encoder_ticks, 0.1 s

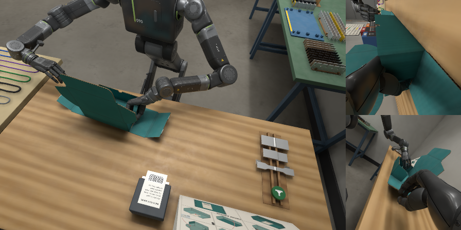R joints 39 58 -37 72 131 -87 -91, 427 -315 66, 0 49 -87, 0 87 49, 5, tips 14 37 124, 21 57 125, 4 57 125, -12 58 122, -27 60 109. L joints 36 45 -53 112 47 -40 -52, 492 110 24, 73 0 -69, 1 100 1, 0, tips 15 -39 124, 21 -53 125, 4 -52 125, -13 -51 121, -27 -50 109. Torso joints 322. Base. Camera 884 427 762, -55 -17 -82, -36 93 5
2490,2710,1630,2873,3542,1061,1010,5,14,37,124,21,57,125,4,57,125,-12,58,122,-27,60,109,2458,2564,1446,3320,2584,1597,1457,0,15,-39,124,21,-53,125,4,-52,125,-13,-51,121,-27,-50,109,322,0,0,2048

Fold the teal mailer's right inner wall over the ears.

2492,2710,1629,2873,3540,1061,1012,6,14,36,124,21,57,125,4,57,125,-12,58,122,-27,60,109,2452,2563,1444,3314,2578,1605,1455,0,19,-51,120,20,-47,123,4,-51,124,-12,-49,121,-28,-50,109,321,0,0,2048
